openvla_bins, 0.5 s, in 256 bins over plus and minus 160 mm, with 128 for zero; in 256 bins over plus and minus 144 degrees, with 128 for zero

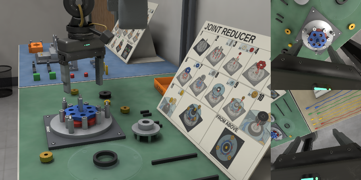R -11 -77 295, -1 94 34, 15 34 -93, 110. L -133 -15 842, 0 94 34, -76 22 -61, 86. Base. Camera 398, 1 -94 -34

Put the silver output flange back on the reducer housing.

128 128 128 128 128 128 255 194 136 107 128 144 134 129 128 128 128
